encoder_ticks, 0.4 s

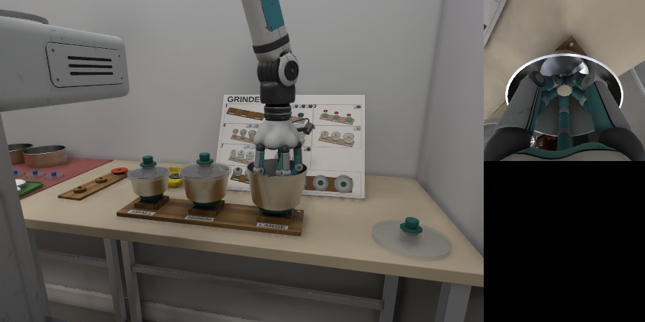R joints 36 48 110 0 22 151, 447 -282 98, 0 0 -100, -99 12 0, 26, tips 0 -20 147, 19 -5 148, 12 17 147, -13 17 148, -19 -6 147. Torso joints 834. Base. Camera -237 -368 346, 93 23 -27, 24 -97 -1
2459,2592,3299,2046,2299,3765,26,0,-20,147,19,-5,148,12,17,147,-13,17,148,-19,-6,147,834,0,0,2048

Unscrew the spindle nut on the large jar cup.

2461,2593,3297,2057,2302,3211,7,0,1,134,-11,3,126,-5,-7,127,7,-8,126,9,3,127,834,0,0,2048
